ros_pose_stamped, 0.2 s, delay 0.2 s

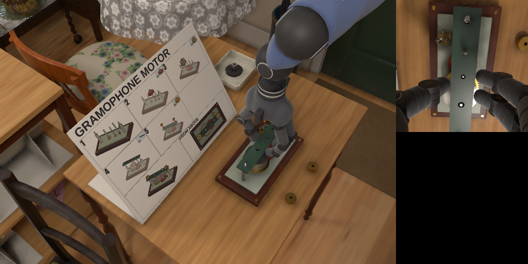R 632 -47 100, -2 1 -100, -99 -11 2, 33, tips 0 -28 177, 15 28 178, -15 28 178. Base. Camera 361 431 882, 42 -40 -81, -73 -69 -4
pose: {position: {x: 0.6315, y: -0.0469, z: 0.0998}, orientation: {x: 0.745, y: -0.667, z: -0.009, w: 0.004}}
gripper: {position: 0.0331}
thumb: {thumb_x: 0.0000, thumb_y: -0.0275, thumb_z: 0.1766}
index: {index_x: 0.0152, index_y: 0.0280, index_z: 0.1781}
middle: {middle_x: -0.0152, middle_y: 0.0281, middle_z: 0.1784}
base: {forward: 0.0000, left: 0.0000, turn_left: 0.000}

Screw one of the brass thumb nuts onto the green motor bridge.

pose: {position: {x: 0.6314, y: -0.0470, z: 0.0997}, orientation: {x: 0.745, y: -0.667, z: -0.009, w: 0.005}}
gripper: {position: 0.0436}
thumb: {thumb_x: 0.0000, thumb_y: -0.0336, thumb_z: 0.1766}
index: {index_x: 0.0152, index_y: 0.0320, index_z: 0.1781}
middle: {middle_x: -0.0152, middle_y: 0.0329, middle_z: 0.1783}
